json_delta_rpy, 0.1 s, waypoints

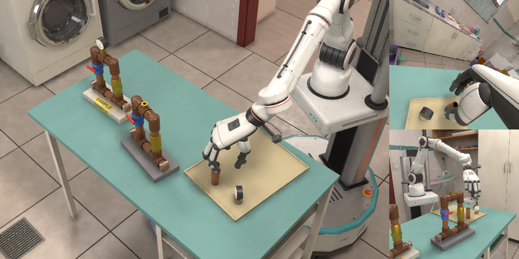R 646 295 168, 0 1 -100, 97 -26 0, 47, tips 22 32 177, 33 101 178, 9 100 178, -14 57 93, -31 55 85. Base. Camera 1128 1226 1397, -26 -65 -71, -93 36 0

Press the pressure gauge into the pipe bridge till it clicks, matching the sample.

{"arm": {"position": {"x": -26.2, "y": 36.4, "z": -42.3}, "rotation": {"roll": 0.1, "pitch": 0.5, "yaw": -1.6}, "thumb": {"thumb_x": 0.1, "thumb_y": 0.0, "thumb_z": 0.0}, "index": {"index_x": 0.0, "index_y": -0.1, "index_z": 0.0}, "ring": {"ring_x": -0.1, "ring_y": 0.1, "ring_z": -0.2}, "little": {"little_x": 0.7, "little_y": -0.2, "little_z": -0.6}}, "base": {"forward": -0.4, "left": 0.5, "turn_left": 0.0}}
